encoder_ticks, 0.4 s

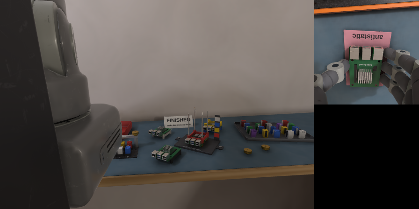R joints -24 41 12 108 -22 37 -52, 491 304 27, 0 3 -100, 4 100 3, 61, tips 0 -45 176, 30 39 178, 0 39 178, -30 39 178. Torso joints 758. Base. Camera -194 -197 310, 97 5 -23, 5 -100 -4
1770,2509,2189,3273,1795,2473,1451,61,0,-45,176,30,39,178,0,39,178,-30,39,178,758,0,0,2048

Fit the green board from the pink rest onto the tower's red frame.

1788,2466,2200,3288,1796,2505,1430,46,0,-37,174,30,37,177,0,36,177,-30,36,177,758,0,0,2048
